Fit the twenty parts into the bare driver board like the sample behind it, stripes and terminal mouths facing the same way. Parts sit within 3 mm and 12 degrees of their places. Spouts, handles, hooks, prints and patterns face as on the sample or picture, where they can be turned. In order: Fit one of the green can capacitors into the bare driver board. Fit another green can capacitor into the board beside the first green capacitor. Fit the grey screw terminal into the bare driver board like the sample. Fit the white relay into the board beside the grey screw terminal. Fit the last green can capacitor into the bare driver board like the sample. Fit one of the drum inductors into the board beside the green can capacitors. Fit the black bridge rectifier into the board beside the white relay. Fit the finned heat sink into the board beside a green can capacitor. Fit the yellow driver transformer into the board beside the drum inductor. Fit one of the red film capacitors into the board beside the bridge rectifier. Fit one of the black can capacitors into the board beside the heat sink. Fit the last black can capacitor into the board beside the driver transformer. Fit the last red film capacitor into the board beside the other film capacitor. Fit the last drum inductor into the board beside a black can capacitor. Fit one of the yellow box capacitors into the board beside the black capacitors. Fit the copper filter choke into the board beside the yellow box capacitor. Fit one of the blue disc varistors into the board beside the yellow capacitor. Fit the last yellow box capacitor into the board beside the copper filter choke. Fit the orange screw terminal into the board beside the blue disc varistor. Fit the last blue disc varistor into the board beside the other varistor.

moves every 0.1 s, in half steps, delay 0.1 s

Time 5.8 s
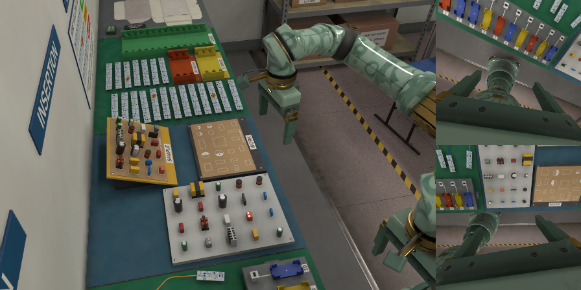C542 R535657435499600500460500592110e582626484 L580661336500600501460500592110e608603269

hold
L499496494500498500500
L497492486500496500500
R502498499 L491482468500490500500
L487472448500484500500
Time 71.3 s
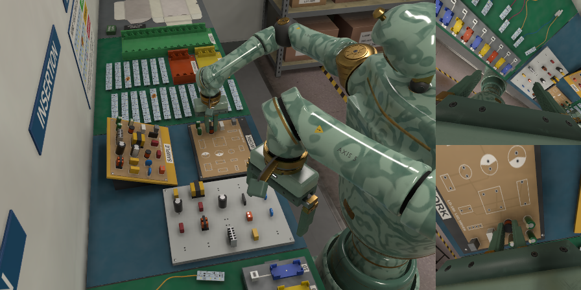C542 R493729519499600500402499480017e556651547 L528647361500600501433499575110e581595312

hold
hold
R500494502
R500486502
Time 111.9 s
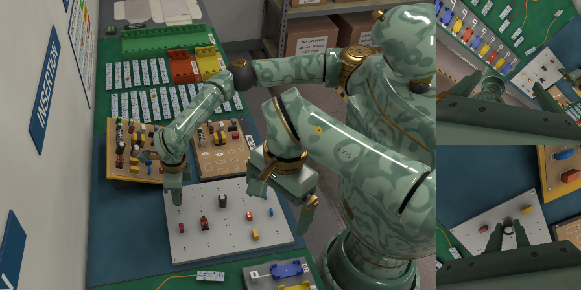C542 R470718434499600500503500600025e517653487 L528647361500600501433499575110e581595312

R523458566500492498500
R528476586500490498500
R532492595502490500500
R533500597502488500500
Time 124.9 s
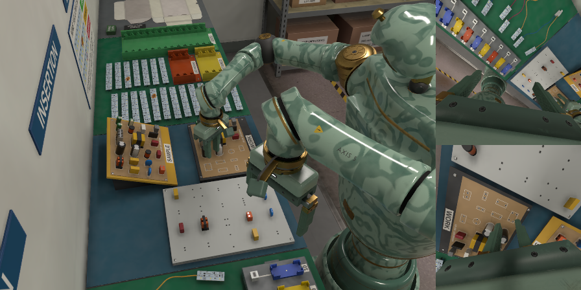C542 R494717474499600501433500425029e537658531 L528647361500600501433499575110e581595312

R469500401500528500500e446498417
R467498401500528502500
R467498401500528502500
R469500401498528500500
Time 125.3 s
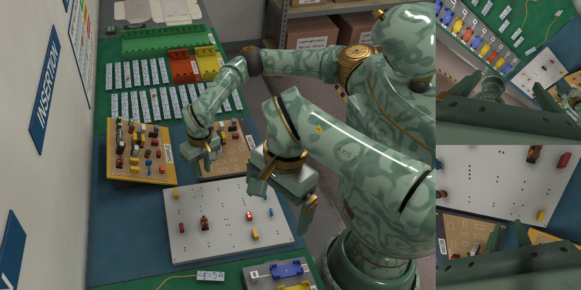C542 R486716452500600501419500442029e525659512 L528646361500600501433499575110e581595312

R466500399499528502500
R467498403499528502500
R471502410499528502500
R474510420499526502500
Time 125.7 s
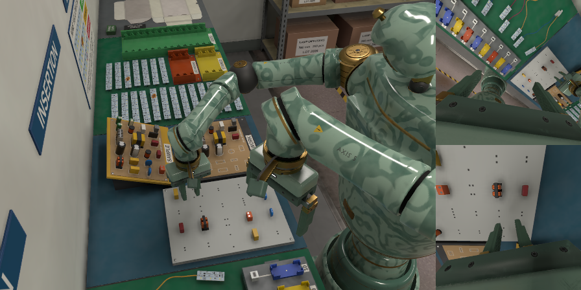C542 R479716430500600501408500460029e518658490 L528647361500600501433499575110e581595312

R478520437499522502500
R485528456500518502500
R492528477500514502500
R498522490498508500500
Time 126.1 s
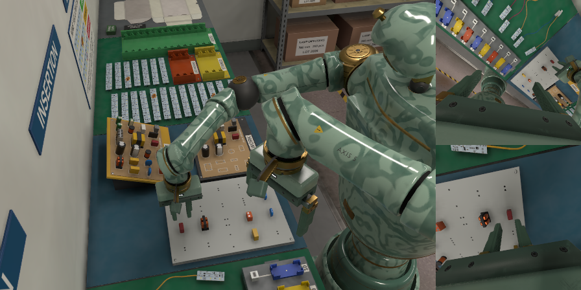C542 R474720416500600501403500477029e518660473 L528647361500600501433499575110e581595312

R498514499
hold
hold
hold
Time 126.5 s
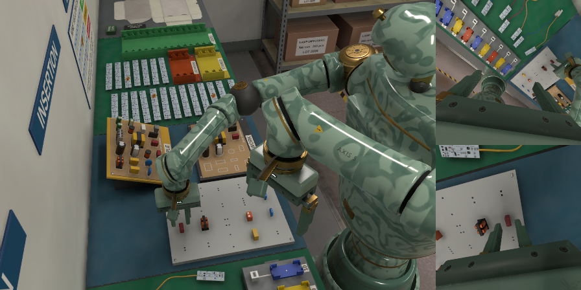C542 R474724415500600500402500480029e519661470 L528647361500600501433499575110e581595312

R502510501
R502522501
R500526500
R500524500
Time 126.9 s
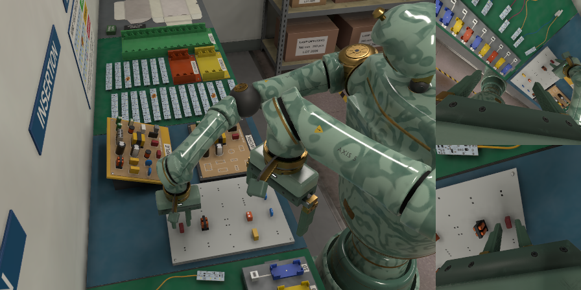C542 R474727415500600500402500480029e519663470 L528647361500600501433499575110e581595312

R500516502
R500508502500500502471
hold
R502500500500500500500
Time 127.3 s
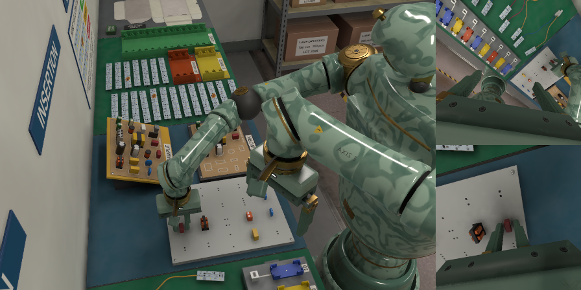C542 R474730415499600500402499480012e520665469 L528647361500600501433499575110e581595312

hold
R502498500
R500490500
R500478500
R500462502
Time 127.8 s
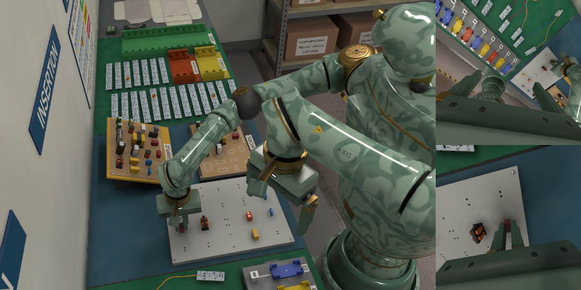C542 R474730415499600500402499480012e520664470 L528647361500600501433499575110e581595312

R504448507
R518440529
R530446554
R540466577
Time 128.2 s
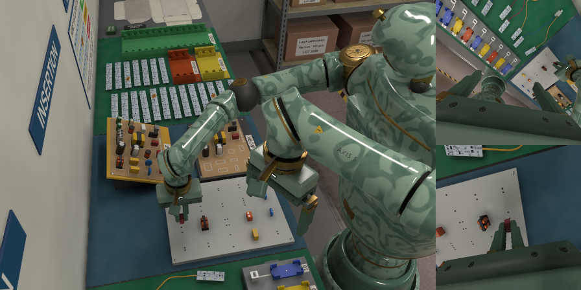C542 R475719417499600500402499480012e518660476 L528647361500600501433499575110e581595312

R549488589
R553498594
R553500594
R553500594
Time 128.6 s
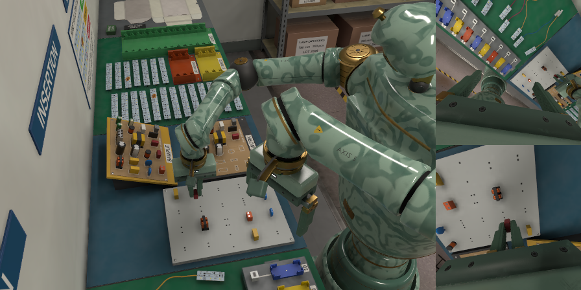C542 R485715435498600500402498480012e520658499 L528647361500600501433499575110e581595312

R553502594
R553502594
R553500594
R553500594
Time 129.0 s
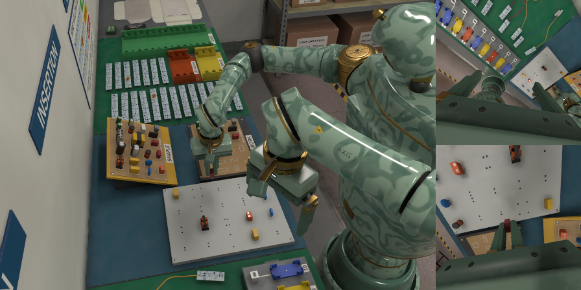C542 R496715456498600500402498480012e529656520 L528647361500600501433499575110e581595312

R551500594
R550500593
R551502594
R551502594500500498500
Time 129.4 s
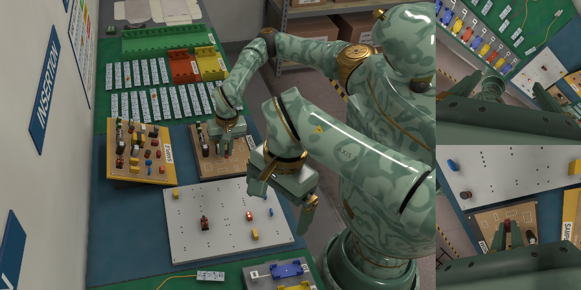C542 R507715476498600500402498480012e543654538 L528647361500600501433499575110e581595312

R549506589
R541520574
R531534556
R518542532
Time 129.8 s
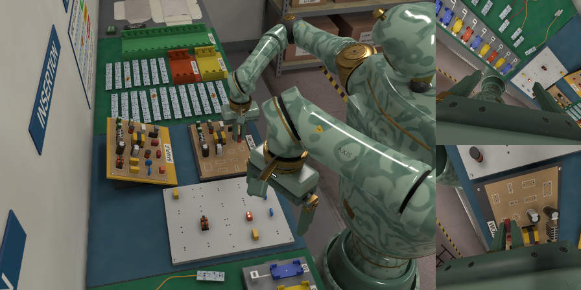C542 R517717494499600500402499480012e561649550 L528646361500600501433499575110e581595312

R507542511
R500532502
R500520500
hold
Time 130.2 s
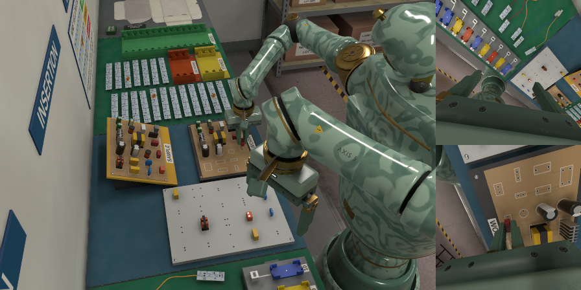C542 R519726499499600501402499480012e564650551 L528647361500600501433499575110e581595312

hold
hold
R500504500
R500510502
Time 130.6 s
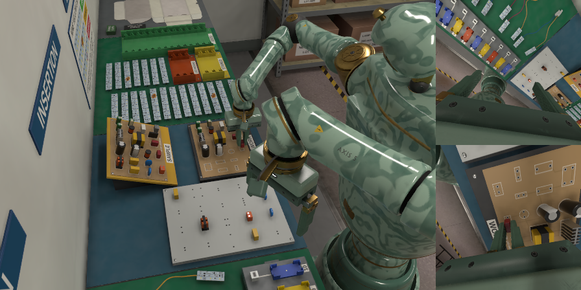C542 R519727499499600501402499480012e563650551 L528646361500600501433499575110e581595312

R502510500
R501510498
R501512498
R502512500
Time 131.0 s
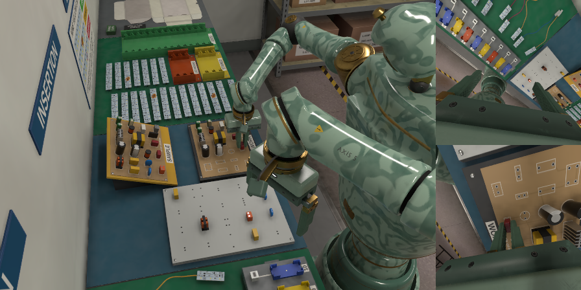C542 R519730499499600501402499480012e563651551 L528646361500600501433499575110e581595312

hold
R502502500
hold
hold
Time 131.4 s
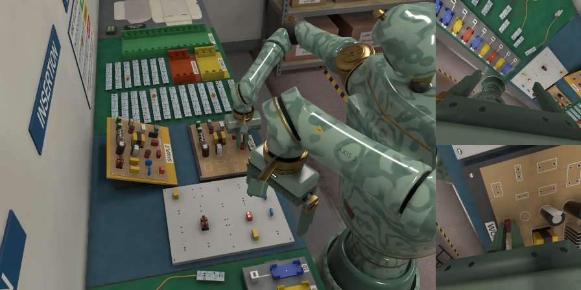C542 R519730499499600501402499480012e563651551 L528647361500600501433499575110e581595312

hold
R502502500500500500510
R502502500500500500507
hold
hold
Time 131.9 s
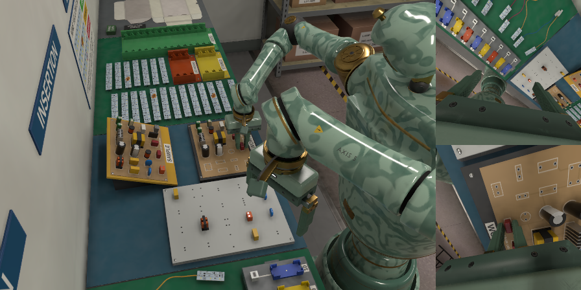C542 R519730499499600501402499480019e563651550 L528647361500600501433499575110e581595312

R500494500
R500486500
R500472500
R500454500
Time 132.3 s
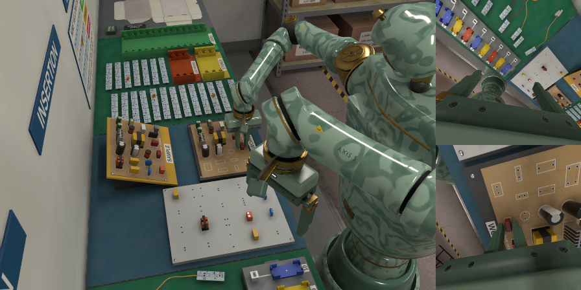C542 R519728499499600501402499480019e563651551 L528646361500600501433499575110e581595312

R506446482500508500500
R514450451500518498500
R523464426500528498517
R527482411500538500500e440516468
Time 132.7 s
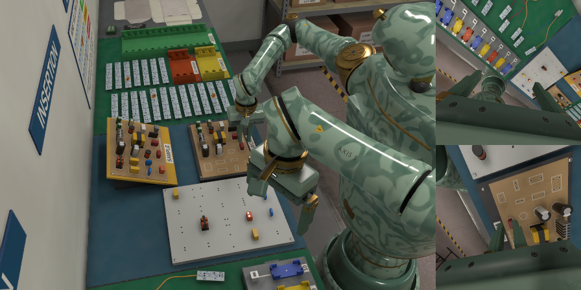C542 R521718492499600501401499489019e562649550 L528646361500600501433499575110e581595312

R530494406500544500500e429518456
R530498406500546498500e425520449
R529504410500546498500
R526512421500546500500
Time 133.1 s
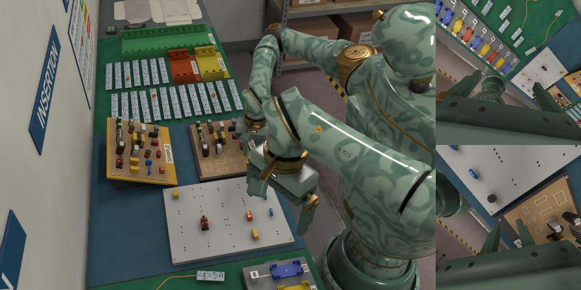C542 R527717471499600501402499521036e548653541 L528647361500600501433499575110e581595312

R522520439498544500500
R514528459498540500500
R509528477498530499500
R504522491500518498500
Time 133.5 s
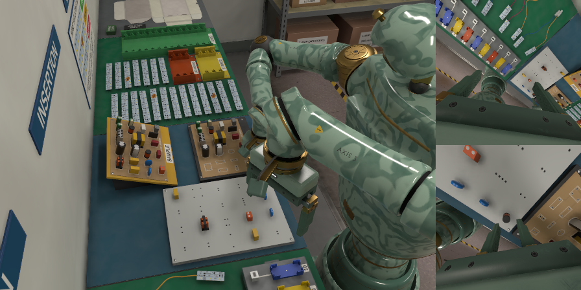C542 R531722459499600500413499550036e537658531 L528646361500600501433499575110e581595312

R501512498500508500500
hold
hold
hold
R500510502
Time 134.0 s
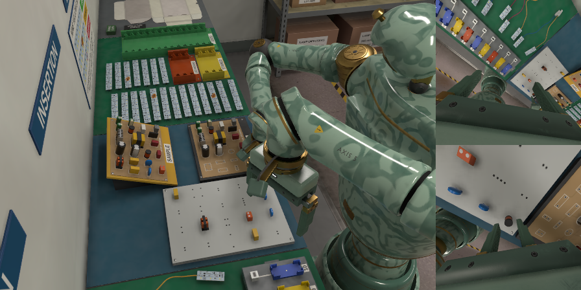C542 R531724458499600500416499555036e536660529 L528646361500600501433499575110e581595312

R503520503500502500500
R502524501
R500522500
R500516500
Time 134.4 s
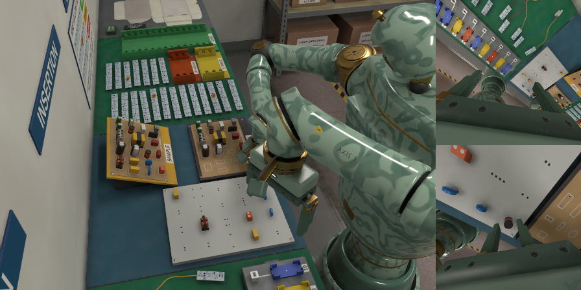C542 R531728459499600500417499556036e537662529 L528646361500600501433499575110e581595312

R500506500500500500465
R502502500
R502500500
hold
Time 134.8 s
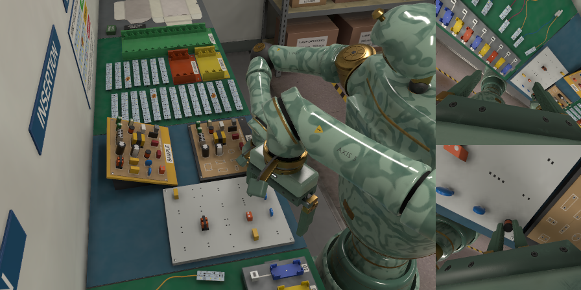C542 R531730459499600500417499556018e537663529 L528646361500600501433499575110e581595312

R500498500
R500490500
R500478500
R500460502
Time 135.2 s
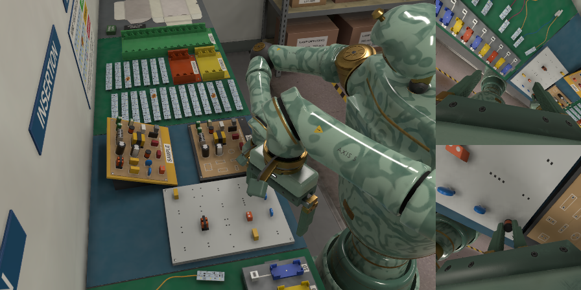C542 R531729459499600500417499556017e537663529 L528647361500600501433499575110e581595312

R496444507
R481442532
R466450560
R453468582
